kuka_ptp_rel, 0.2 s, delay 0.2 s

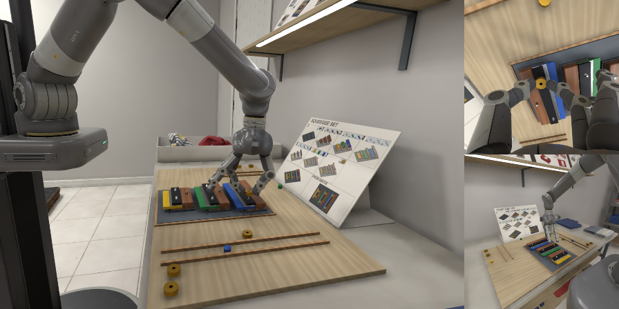R joints 41 44 40 97 -51 62 -170, 614 -111 83, -3 1 -100, -97 22 3, 19, tips 0 -23 176, 30 108 170, 0 19 178, -30 111 168. Torso joints 734. Base. Camera 449 -776 341, 16 96 -23, 99 -16 4

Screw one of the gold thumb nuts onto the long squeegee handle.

PTP_REL {A1 -0.12, A2 0.43, A3 -0.15, A4 0.08, A5 -0.26, A6 -0.49, A7 -0.06}
GRIP(4.5)
